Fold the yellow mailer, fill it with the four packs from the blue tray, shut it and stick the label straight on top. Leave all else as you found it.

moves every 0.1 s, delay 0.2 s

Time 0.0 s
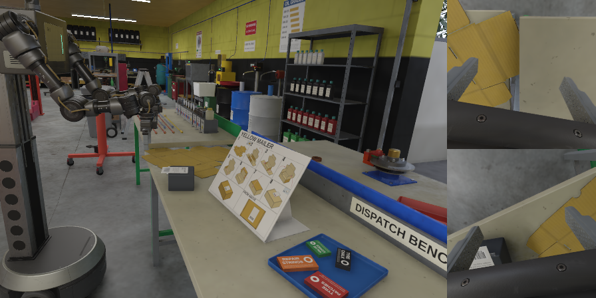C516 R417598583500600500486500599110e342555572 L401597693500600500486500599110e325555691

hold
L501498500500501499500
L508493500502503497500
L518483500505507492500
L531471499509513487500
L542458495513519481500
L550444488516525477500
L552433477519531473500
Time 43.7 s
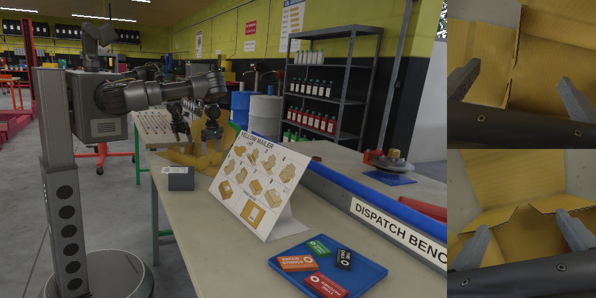C516 R492613615500600500432499427088e494522559 L452611654523594524572500431098e404516679

R500517500 L447505525483500511460
R500516499 L445508529484501511460
R500515499 L450512530487501509460e449509543
R500516499 L461517532491500506460e457511532
L471520533494500504500
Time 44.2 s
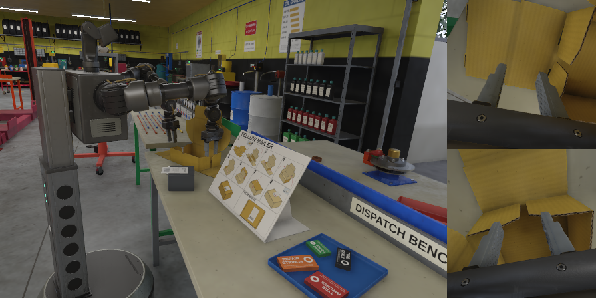C516 R492615615500600500432500427051e494524559 L429614666508600502572496431026e383519702

L477524534
L482525535
L485528531
L490529525
L494528516
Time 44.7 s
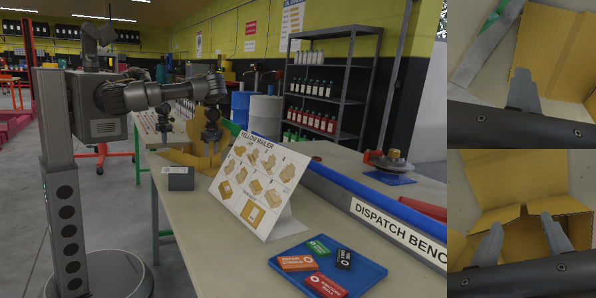C516 R492615615501600500431501427051e494524558 L417624682504600496572494431000e369527712

L499523507
L503516501
L505510497
L507505497
L507501495
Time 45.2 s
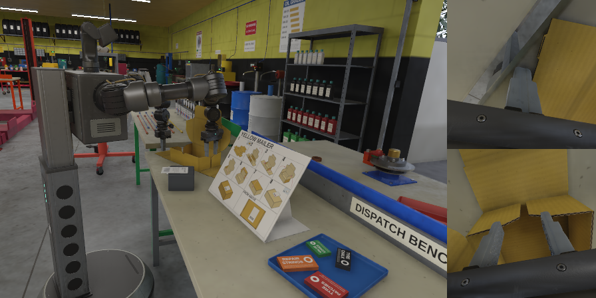C516 R492615615501600501431501427051e494524558 L416634686504600497572495431000e367534713

L508497495
L507491496e505490497
L507484497
L509479495
L512478493497500497500
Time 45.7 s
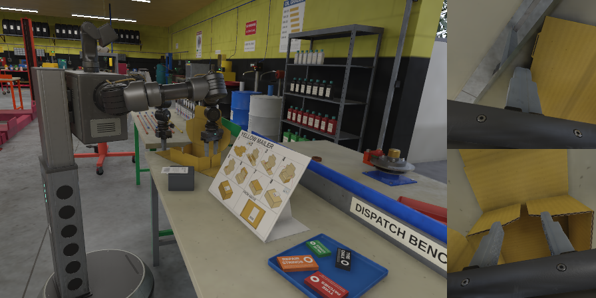C516 R492615615501600500431501427051e494524558 L417631684503600497572496431000e370531712

L515478490495500495500
L517480487490500489500
L520483484485500483500
L521490483480500478500
L520498484478500477500
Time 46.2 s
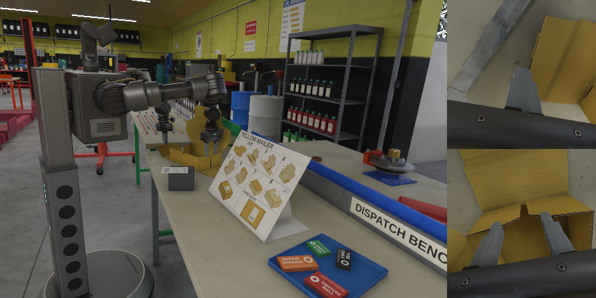C516 R492615615501600500432501427051e494524559 L422620680518597483570475433000e362527715

L516507488483500482500
L512513492489500488500
L509515495494500495500
hold
hold
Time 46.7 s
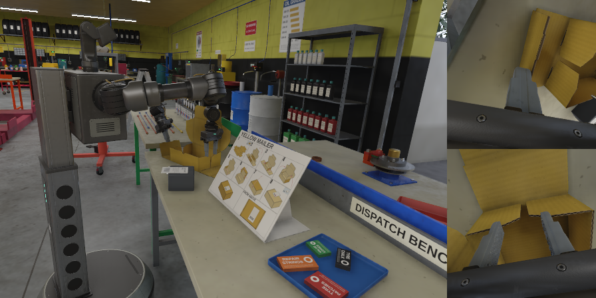C516 R491615615501600500432501427051e494524559 L426621676538585464562448441000e347539720

hold
hold
L502501500500500500500
L502501499500500500540
L504498498502500499540
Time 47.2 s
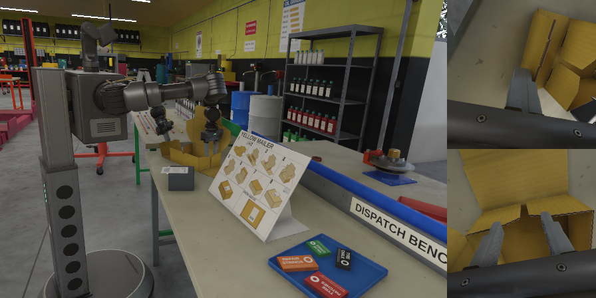C516 R492615615501600501432501427051e494524558 L427621675538585464562447442000e346539720

L507494497504500499540
L510489495506500499540
L513486494508500499540e515485497
L516484492511499498528e521482495
L519483490512499498500e528480492
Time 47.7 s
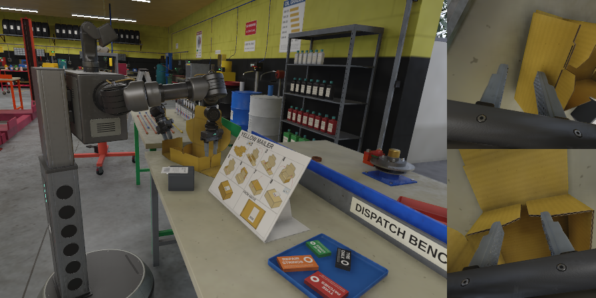C516 R492615615501600501432501427051e494524559 L429618674540586470561450438051e349536720

L523484487513499498500e535479489
L527485484514499498500
L529489482515498498500
L530492481516498499500
L529497480514497499500
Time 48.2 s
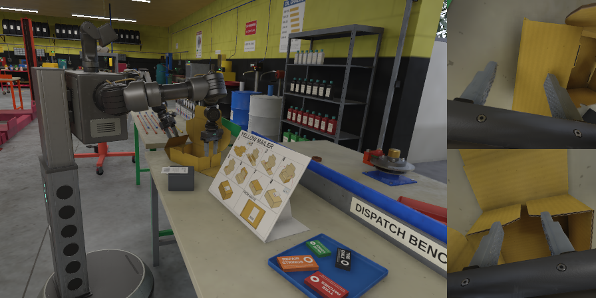C516 R492615615501600501432501427051e494524559 L439610667545589490560462430064e366527714

L528502480513497500500
L525507481510497501500
L523509482508498503500
L515512486506498503500
L508514490504499502500
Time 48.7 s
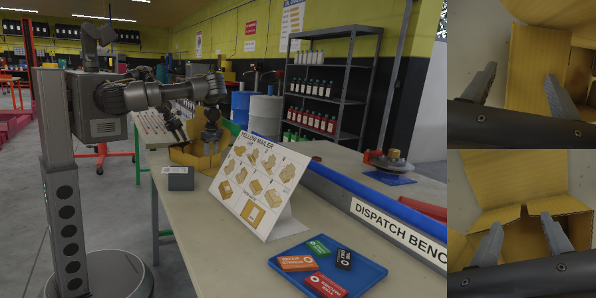C516 R492615615501600501432501427051e494524559 L450610657545589510563476427064e390522697

L503518493504498503500
L502521495504498505500e520505480
L503524497507496509500e528507470
L503525501510493513500e532508462
L501524508512492512500e530510462
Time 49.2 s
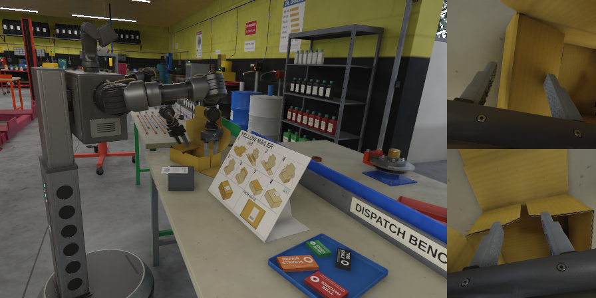C516 R492615615501600501432501427051e494524558 L452618654539590519568486428064e401525687

L498522515513493509500e523505467
L497517515509496504500e515502477
L498513511506498502500e508501487
L500508506e503500495
hold
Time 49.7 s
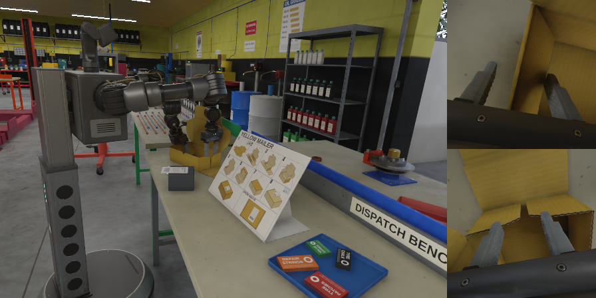C516 R492615615501600501432501427051e494524559 L451626658527589537575505434064e410527673

L502504502
hold
hold
L502503501500500501460
L502503501500500501460
L502503501500500501460
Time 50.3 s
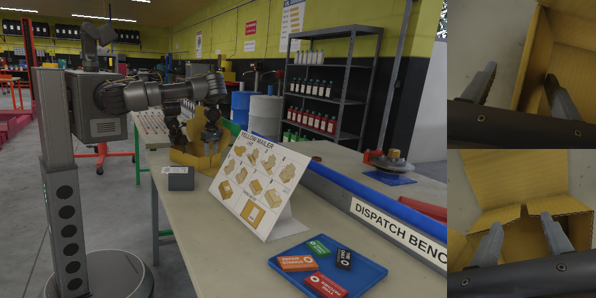C516 R492615615501600501432501427051e494524559 L451627658526589538575506434064e410527672

L501502503500500501460
L499501504501500500472
hold
hold
hold
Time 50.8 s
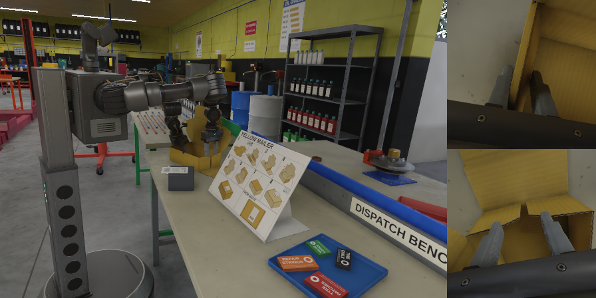C516 R492615615501600501432501427051e494524558 L452627657527589536574504433019e410527674

L500501504503499502500
L500500505503499502496
L499499505
L499498506503498502500
L498499506
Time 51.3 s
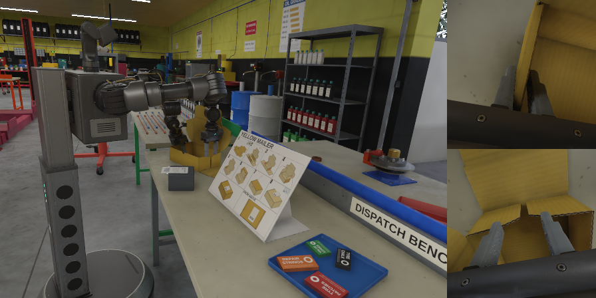C516 R492615615501600501432501427051e494524558 L451627658527589536574505433016e410527674

L499502506
L499507506504499502500
L499511506
L500513506504498501500
L500515505504498501500
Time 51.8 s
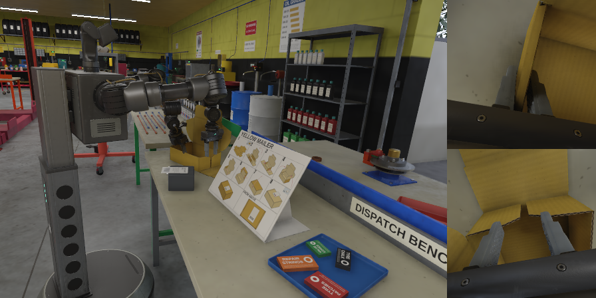C516 R492615615501600501432501427051e494524559 L451628658525589537575507434015e410528673

L500519505
L501521505504499501500
L501522505
L501522505
hold
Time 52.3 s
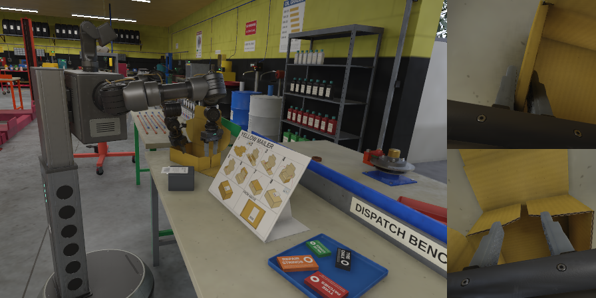C516 R492615615501600501432502427051e494524559 L450628658524589539575508435015e411529672

hold
hold
hold
L502520504
L502521504
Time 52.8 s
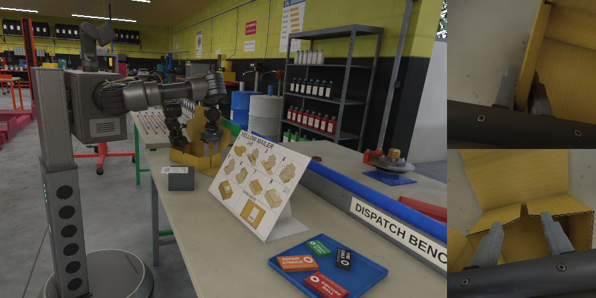C516 R492615615501600501432502427051e494524559 L450629658523589539576509435015e411529671

L502522504
L502523504
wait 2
R501509499499500501460 L503518503501501497492
R501502499499499501460 L504513502499503495500
R501493500500493500460 L504509503498504494500
R503487503502485499462 L503505506499504496500
R502486501502476500500 L502504516501505498500
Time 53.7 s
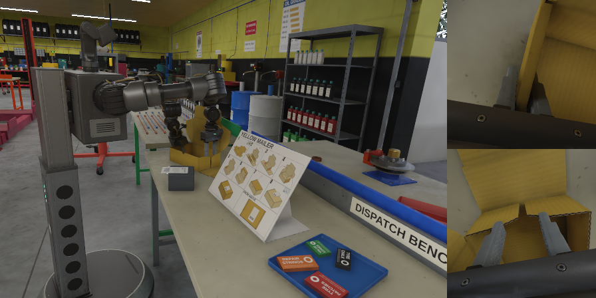C516 R491615614500600500432500426031e494523558 L451629658528590534575502433010e408529676

R500493499501471500500 L500504524502505498500
R498498498501467500500 L497504531502505499497
R498502498501465500500e500493496 L496504533502505499500
R499503497501463500500 L497504534502506499500e480498523
R500504498501462500500 L497504533502506499500
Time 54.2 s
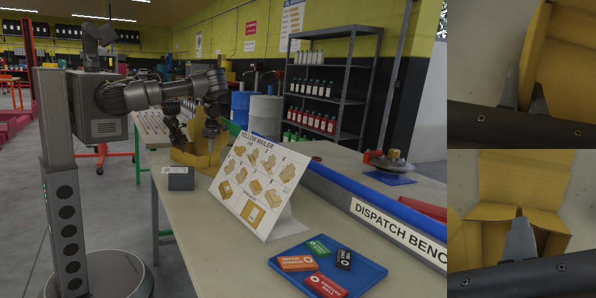C516 R491611614500600503470503405000e494518555 L451629666532590530570500428009e402528686

R501505498501463500500 L497504533502506498500e478505524
R502507497501465500500 L496504533502505498500e475512526
R505508496501467500500 L497507530502504498500e478514522
R510511493501470500500 L498509524503504497500
R522518487501474500500 L500512515
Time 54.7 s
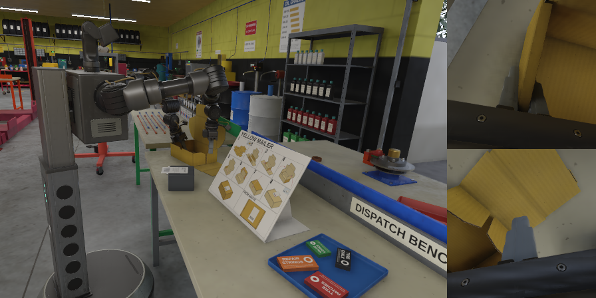C516 R491613612498600504530504405000e494517554 L450629681534590527563500423009e391529698

R532527481500480500500 L501515509504502496500
R540535478500487500500 L502516507
R539538480e509530485
R529536487e507529489
R516531494e504525496
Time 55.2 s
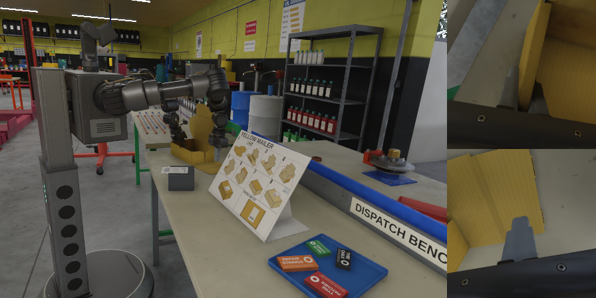C516 R503623604497600504561505421000e498524548 L449629685535590527561500421009e389529699

R505521502
R500515505
R497508508
R497503509
R496499509
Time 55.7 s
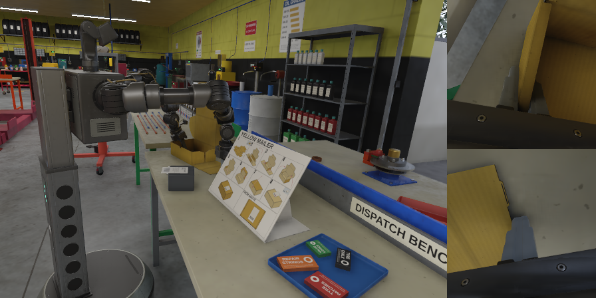C516 R509634601497600504561505421000e498532548 L449629685535590526561499421009e389529699

R496494509
R495486510
R493480512 L502516507504501495500
R491477515503500503500
R489478517505500505500
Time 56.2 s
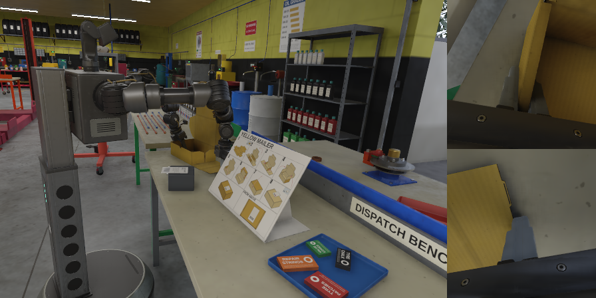C516 R508631602498600503561504421000e498529549 L449629685535590527561500421009e389529700

R487480520511499510500
R485483522517499515500
R484491523523499519500
R484498523525500521500
R488507519520500517500
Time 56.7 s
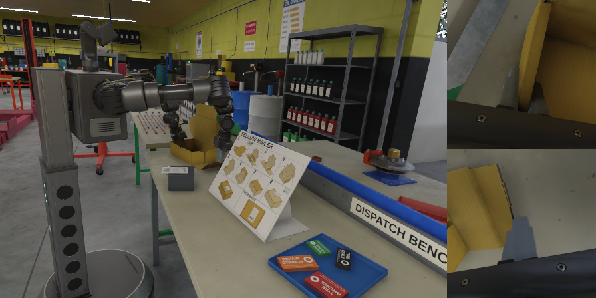C516 R504620608486597519559523423000e500527538 L449629685534590527561500421009e389529700

R494509512513500511500
R498507507507500506500
hold
R501502503 L503516504
R500502503 L502516505
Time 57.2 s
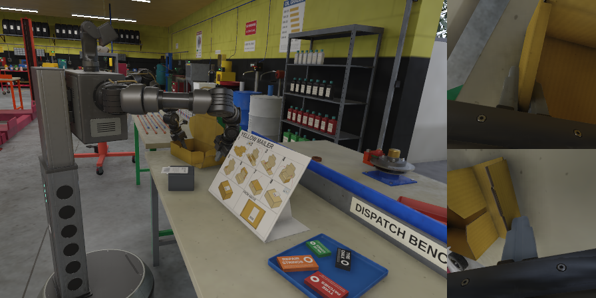C516 R499621613468585542552553433000e501537530 L449629685535590527561500421009e388529700

hold
hold
R500498505500500498540
R499494508500500496540
R497488512501500493540 L503516504
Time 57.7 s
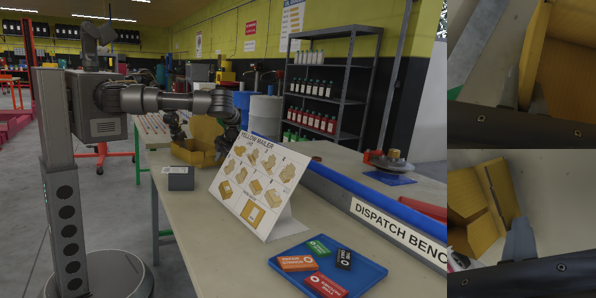C516 R499621613468585542552553433000e501537529 L449629685535590527561500421009e389529700

R496486515501501491540e499485503
R494484518501501489540
R492484521501501487534
R489484525501501486500
R486486529501502485500
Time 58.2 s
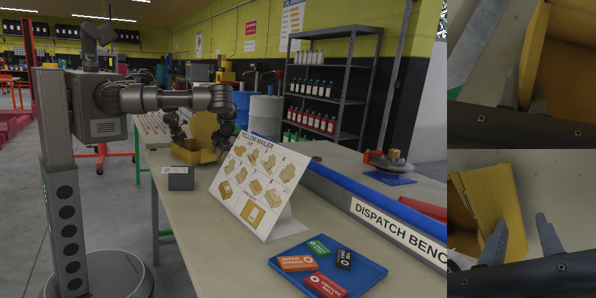C516 R497615618480588544558547433052e501530531 L449629685534590527562500421009e389529700

R484490530501502485500
R483494531501503485500
R483499529500503487500
R483504528499503489500
R484508526498502491500e486494542
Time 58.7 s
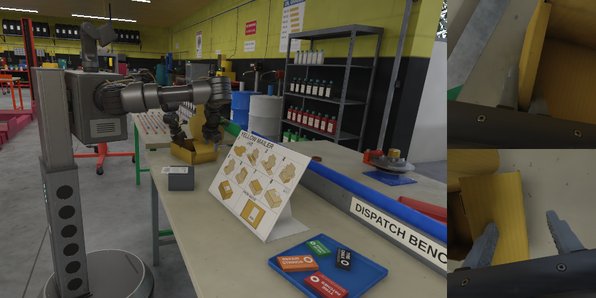C516 R490609630504589546565532432064e499525545 L449629685535590527562500421009e389529700

R485511523497502493500
R489513515497502495500
R492516507497502496500
R494519504496502497500
R495522504494502496500 L503516504
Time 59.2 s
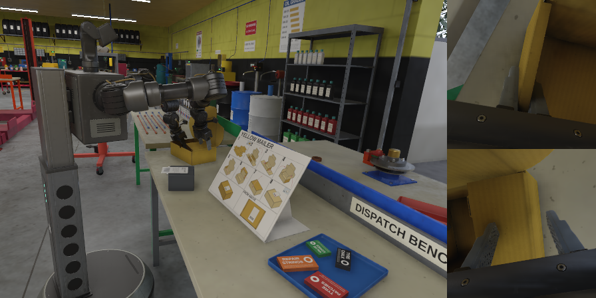C516 R482612640518589543566522428064e493524561 L449629685535590527562500421009e389529700

R498525505490504493500
R503527504487507490500
R510525501488508488500
R516521498492506488500
R515517496495504492500
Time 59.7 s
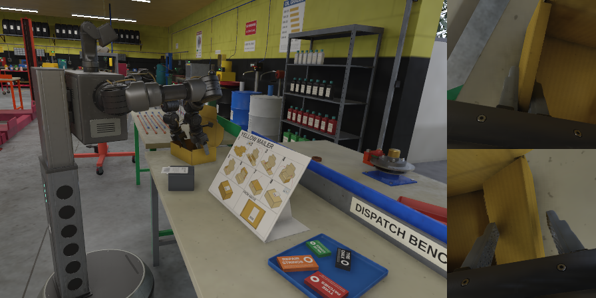C516 R481621641530591529562504422064e485528577 L449629685535590527561500421009e389529700

R511514497498502496500
R506509500499501498500
hold
hold
hold
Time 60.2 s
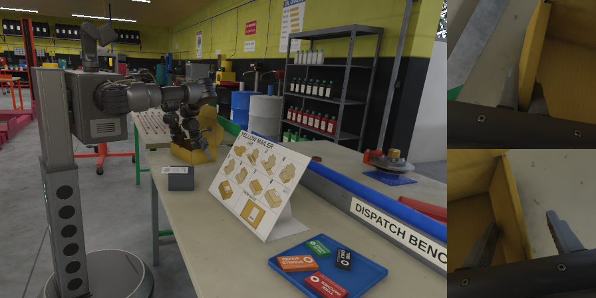C516 R485627639541589522558494419064e483531581 L449629685535590527561500421009e388529700

R502503502499500501460
R502503502499500501460
R502503502499500500460
R504502500500501499467
R506502499500501499500
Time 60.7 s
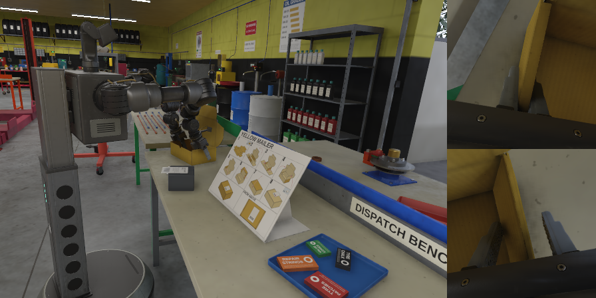C516 R485627640539589522558494419039e483531581 L449629685535590526561500421009e388529700

hold
R505503500
R505502500
R505500499497502497500
R506499498
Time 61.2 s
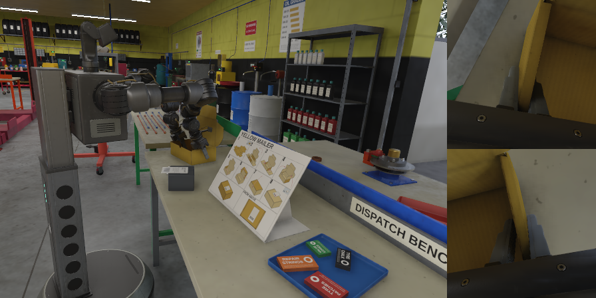C516 R485627639538589524559497419016e484531579 L449629685535590526561500421009e388529700

R506499498497502496500
R506502498
R506505498
R506509499499502497500
R506512499498502496500
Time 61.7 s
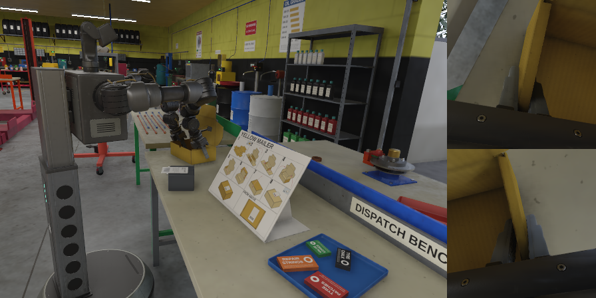C516 R485627639539589522558494419015e483531580 L449629685536590526560499420009e388529700

R506515500
R506518500499502496500
R506521500499502496500
R506523500
R506523501
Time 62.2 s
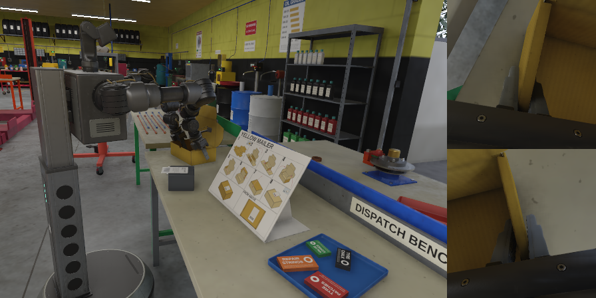C516 R485628638541589521557493418015e482532581 L449629685535590526560500420009e389530700

hold
hold
hold
hold
R505522502
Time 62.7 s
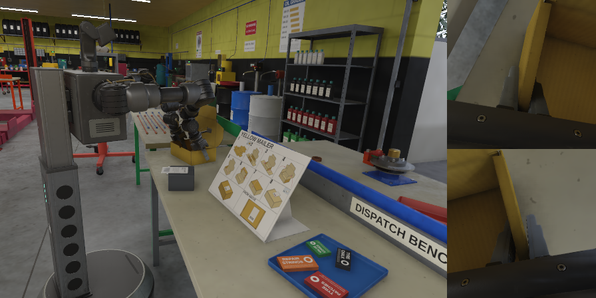C516 R486629638542589519556491417015e482533582 L449629685535590526560500420009e389530700

R505523502
R505524502
R505524502
R505525502
hold
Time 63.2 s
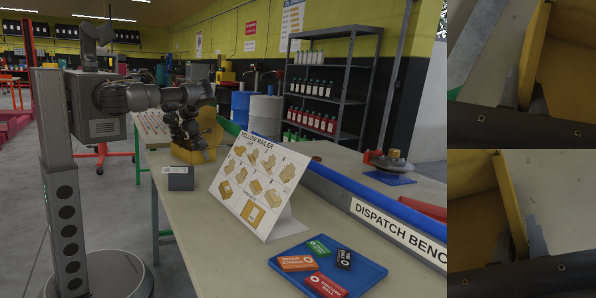C516 R485629638542589519556491417015e482533582 L449629685535590526560500420009e389530700

hold
R504521502502499498492 L503514504504500496500
R503517503504498500500 L503512504503500497500
R502512503505497502500e508503491 L504509503503501498500
R501507503505496501500 L505506502502501498500
R502504502503497499496 L504504502501501498500
R501501502 L504500502
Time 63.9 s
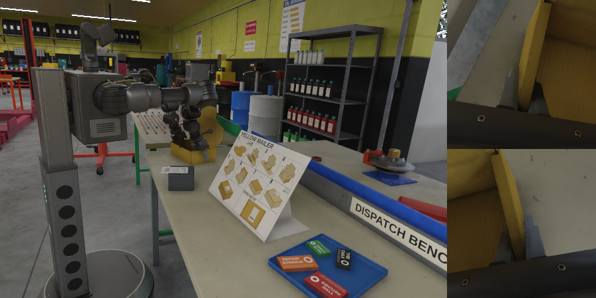C516 R485629638536590525558500419009e485532577 L449629685535590527560501420009e389529699

R500492501501499498500 L502491501
R497481498 L499481498
R492471493 L494471493
R488469487 L489469487
R484473480 L484472479
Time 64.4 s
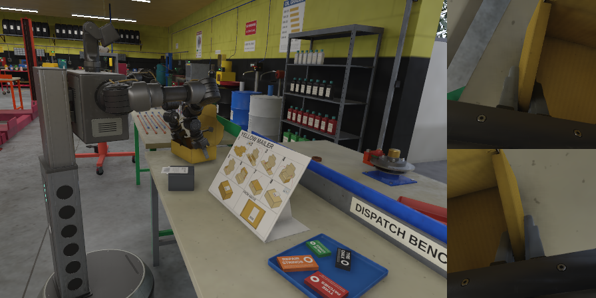C516 R484623638536589526558500419009e486528576 L449623685536589527560500420009e388525700

R480477474500498500500e501476491 L480476473e503477492
R477479469 L476478467e507475487
R474478467500498500500 L474477464
R474478466500498500500e496474495 L473478464500499500500
R475480468e490466499 L474479465
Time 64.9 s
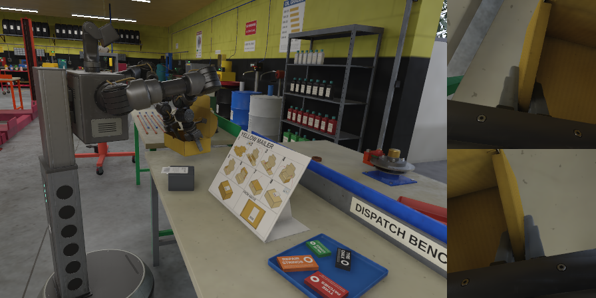C516 R474611625537589527559500419009e486516572 L439611672537589528560500420009e389513696

R479484473500498500500e487468502 L478483471
R483488479 L483487478
R490493488 L490493487
hold
hold
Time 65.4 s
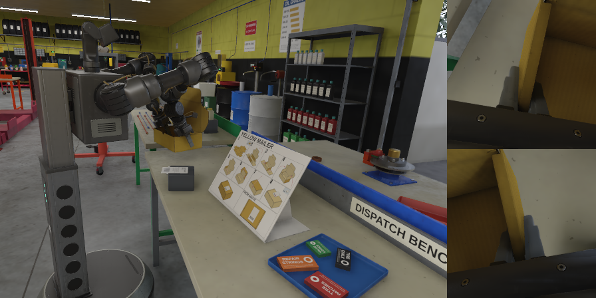C516 R465603614537589528560500420009e481504573 L429603660537589528561500421009e394504687

hold
hold
R499500500
R499500500500499500500
R498499500 L499499499
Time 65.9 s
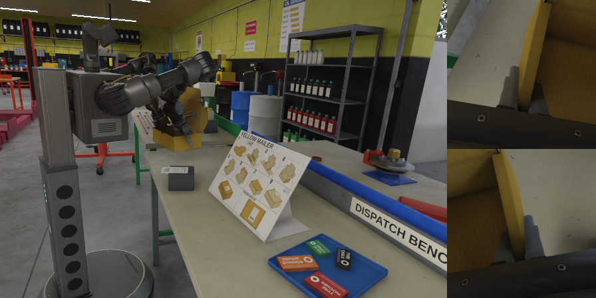C516 R465603614536589528560500420009e481504572 L429603660536589528561500421009e394504687

R497499500 L499499498
hold
R498499500
hold
hold
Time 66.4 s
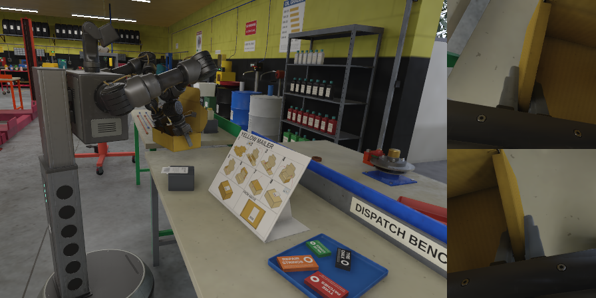C516 R464603613536589527560500420009e481503573 L428603660536589528561500421009e394503686

hold
B500500502
B499500508
B498500516
B496500524
R497500501500499500500 L499500500 B495500531
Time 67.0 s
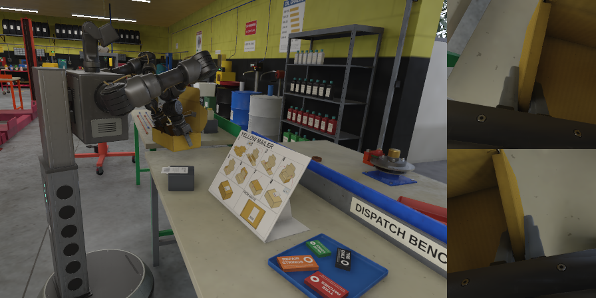C516 R464603615536589528561500421009e480503575 L427603661536589529562500422009e391503687

B494500539
R498500501 B494500545
B493500552
B492500558
R498499501 L500500500500500500500 B490499563
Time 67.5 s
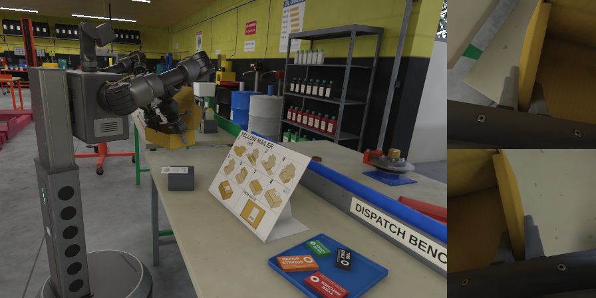C516 R454603627532589532571500430009e475503592 L412603668532589533572500430009e371503689

L499499499 B489499569
R497499500 L499499499 B489499573
B489499577
B488499580
B488499583
